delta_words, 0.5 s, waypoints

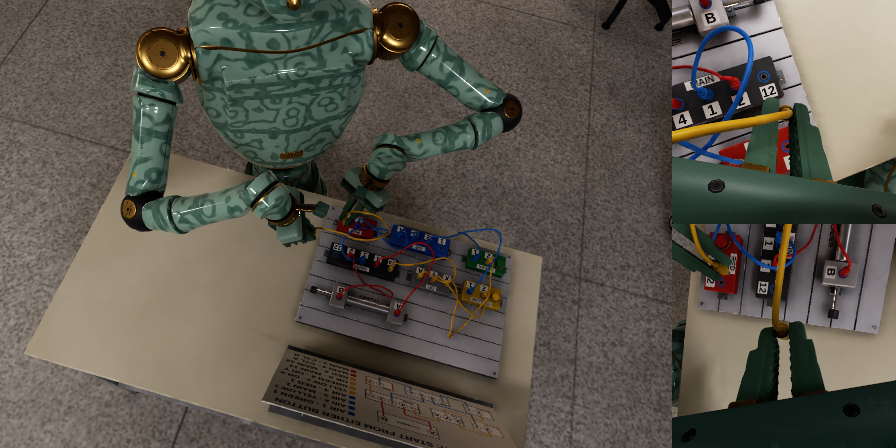R 31 1027 453, 43 90 4, 9 1 -100, 10. L 125 1113 534, -37 85 -37, -70 0 71, 10. Base. Camera 2083, 8 90 42, 100 -9 0

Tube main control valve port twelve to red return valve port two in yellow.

R right 64 down 111 away 21 tipaway 1 ccw 8 tipright 7 close 10 L right 11 down 49 away 32 tipaway 0 close 10 B500500500
